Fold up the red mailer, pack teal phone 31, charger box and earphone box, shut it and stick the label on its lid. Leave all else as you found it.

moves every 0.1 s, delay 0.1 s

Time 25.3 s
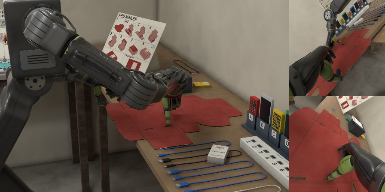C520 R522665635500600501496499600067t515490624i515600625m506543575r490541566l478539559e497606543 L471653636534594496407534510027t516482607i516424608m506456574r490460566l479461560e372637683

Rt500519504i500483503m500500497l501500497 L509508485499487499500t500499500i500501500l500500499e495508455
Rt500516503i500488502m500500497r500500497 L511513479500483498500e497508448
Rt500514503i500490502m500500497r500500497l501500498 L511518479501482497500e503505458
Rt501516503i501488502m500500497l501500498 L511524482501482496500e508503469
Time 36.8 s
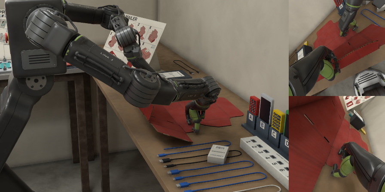C520 R544669614500600501478499598022t517521607i517573607m506544574r490540566l479539560e498604543 L500638633474596493408473471000t518460606i519446607m507455564r490457557l478458551e467583702

Rt500507498i501491498r500500497 L530474509496500513500
Rt500508498i501491498m500500497l501500497 L531477510496500513500
Rt500506500i500497500m500500497r500500497 L530481509496500512500
Rt500502501i499501501m500500497r500500497l501501497 L519489506497500507500
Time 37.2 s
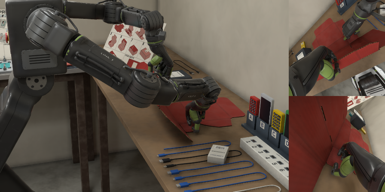C520 R544670614500600500479500598014t517526604i518566605m506544571r490540563l479539557e498604543 L512628636455588486416453473000t517460606i519446607m507455564r490457557l478458551e469577701

Rt500499502i499503502m500500497 L504497501499500501500
Rt500497502i499504503m500500497r500500497l500500498 L485507496502500493500
R497505497r499501498l500501498 L470515491504500488500
R498496495t500496502i499505503m500501500r499501499l500501500 L464521489504500485500e493509510
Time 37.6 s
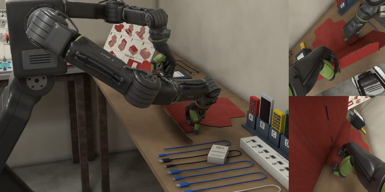C520 R544670614500600500479500598013t517527604i518566604m506544567r491540560l479540554e498604543 L513628637455588486416453474000t517460606i519446607m507455564r490457557l478458551e469576700

R499484492m500500502r500501501l500500501 L467523489504500486500e495509506
R504466485t500497501m500500503r500500503l500499502 L479515493503500491500
R506457480t500497500i500502500m500500506r500500504l500500503e504479479 L489507497501500496500
R503470485t500498500m500500506r500500504l500500503e503484486 L488511497502500495500
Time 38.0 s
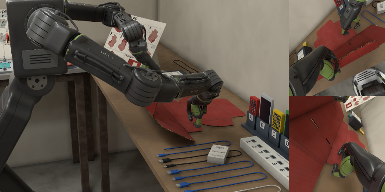C520 R546660609500600499479501598020t517523606i517571607m506544569r490541561l479540555e499601539 L501636633473596492409471471000t518460606i519446607m507455564r490457557l478458551e467580703

L481521496503500491500
R499498500r500500502l500500502 L479528495503500488500
R499499501 L481531496503500488500
Rr500499501l500499501 L484531496504500488500
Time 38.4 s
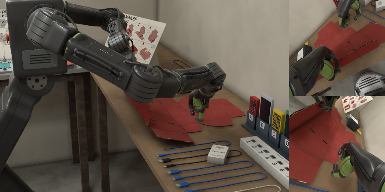C520 R546656606500600500478500598022t517521606i517572607m506544574r490541564l478540558e499597535 L496644631484599495406483471000t518460606i519446607m507455564r490457557l478458551e467585701

Rr500499501 L487530496504500488500e499520488
L491519498502500492500
Rl501500501 L496506500
hold
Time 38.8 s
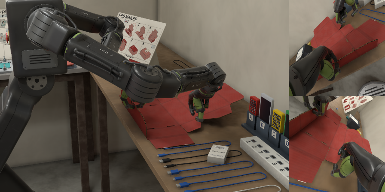C520 R546656606500600499478500598022t517521606i517572607m506544574r490540566l478539559e499597535 L492656630500600500405500470000t518461606i519446606m507455564r490457557l478458551e466593697

hold
L495502500502500495500
L490503500504501489500
L487504500504501487500
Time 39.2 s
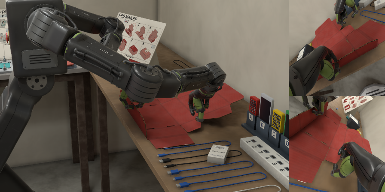C520 R546656606500600499478500598022t517521606i517572607m506544574r490540566l479539560e499597535 L491656630506600502405507471000t518461606i519446606m507455564r490457557l478458551e466594697

L486504500504500487500
L484504500505500486500
L484504499504500487500t503483489i504515489m500500499r500499499
L489503499502500492500t501494497i501506497r500500499
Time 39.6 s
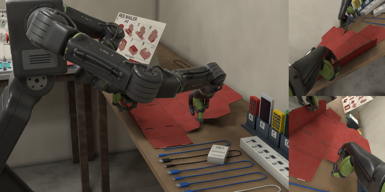C520 R546656606500600499478500598022t517521606i517572607m506544574r490540566l479539560e499597535 L486657629527596508408528473000t518461606i519446606m507455564r490457557l478458551e466599691

Lt500501500i500499500m500500501r500501500
Lt500503500i500497500m500500501r500500501
Lt500505500i499495500
Lt500511502i499490501m500501504r500502503l500502504
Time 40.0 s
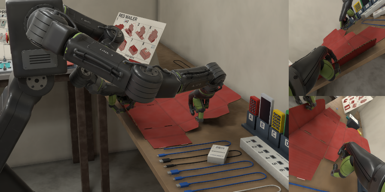C520 R546656606500600499478500598022t517521606i517572607m506544574r490540566l479539560e499597535 L484658629532594509409533473000t518463606i519444606m507455564r490458557l478458551e466601688

Lt500508502i499492501m500500506r500503504l500501503
Lt499504500m500500506r500501506l501502505
Lm499500505r500500504l500500503
Lt500500499m499501504r500501503l500500503
